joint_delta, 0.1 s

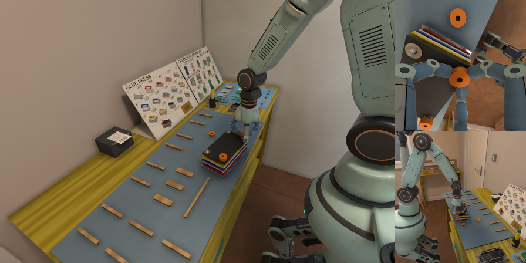R joints 16 11 131 6 29 168, 322 -97 92, 1 0 -100, -99 17 -1, 23, tips 0 -21 132, 16 10 131, -16 11 132. Torso joints 243. Base. Camera 160 536 575, 43 -70 -58, -87 -49 -5

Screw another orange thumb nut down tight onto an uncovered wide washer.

R499499499500502451499t500499500i501500500m499500500
